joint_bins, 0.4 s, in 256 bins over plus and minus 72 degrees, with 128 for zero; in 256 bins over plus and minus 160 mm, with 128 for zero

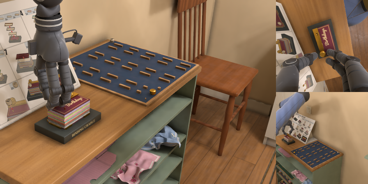R joints 118 0 -117 95 -61 25 38, 714 181 892, 0 0 -100, -84 55 0, 26, tips 0 -25 176, 15 24 178, -15 23 178. Torso joints 562. Camera 264 880 1346, 27 -84 -46, -94 -34 7

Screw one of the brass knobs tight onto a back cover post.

136 124 118 130 142 134 55 44 128 128 128 128 128 128 128 128 128 128
